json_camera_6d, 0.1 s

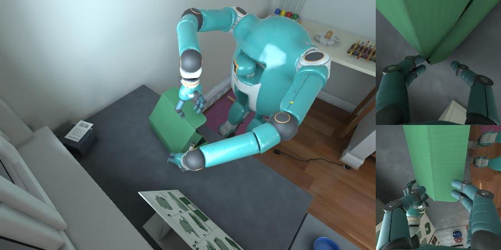R 9 -52 816, -1 64 77, 84 -41 36, 50, tips 0 -34 146, 12 33 147, -12 33 147. L -39 168 883, -28 23 93, 87 48 14, 50, tips 0 34 145, 12 -33 146, -12 -33 147. Base. Camera 838, 1 -64 -77
{"right": {"position": [0.009, -0.052, 0.816], "rotation": [-0.546, -0.646, 0.534, 0.838, -0.414, 0.355], "gripper": 0.050, "thumb": [0.000, -0.034, 0.146], "index": [0.012, 0.033, 0.147], "middle": [-0.012, 0.033, 0.147]}, "left": {"position": [-0.039, 0.168, 0.883], "rotation": [0.417, -0.846, 0.333, 0.866, 0.481, 0.136], "gripper": 0.050, "thumb": [0.000, 0.034, 0.145], "index": [0.012, -0.033, 0.146], "middle": [-0.012, -0.033, 0.147]}, "base": [0.000, 0.000, 0.000]}

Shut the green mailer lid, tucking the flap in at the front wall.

{"right": {"position": [0.008, -0.052, 0.817], "rotation": [-0.544, -0.647, 0.534, 0.839, -0.410, 0.358], "gripper": 0.050, "thumb": [0.000, -0.034, 0.145], "index": [0.012, 0.033, 0.147], "middle": [-0.012, 0.033, 0.147]}, "left": {"position": [-0.039, 0.168, 0.884], "rotation": [0.417, -0.846, 0.332, 0.866, 0.480, 0.136], "gripper": 0.050, "thumb": [0.000, 0.034, 0.145], "index": [0.012, -0.033, 0.146], "middle": [-0.012, -0.032, 0.146]}, "base": [0.000, 0.000, 0.000]}
